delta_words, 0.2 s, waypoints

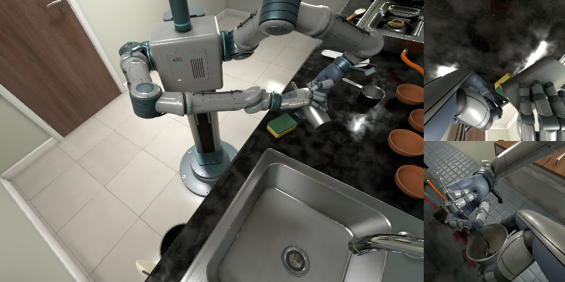R 308 523 486, 73 67 -16, 68 -73 6, 56, tips 15 9 123, 21 80 123, 4 79 123, -13 78 119, -28 76 108. L 292 517 544, -92 17 -36, -11 -98 -18, 0, tips 14 -41 121, 23 -53 121, 6 -54 122, -8 -28 65, -17 -31 57. Camera 1534, -7 81 58, 100 9 0

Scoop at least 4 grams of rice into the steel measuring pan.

R right 0 tipaway 0 close 15t500523495i499485499m500493498r500495499l500500500 L down 4 away 1 tipnear 4 tipright 1t501481491i499507497m500507497r500500499l500500501
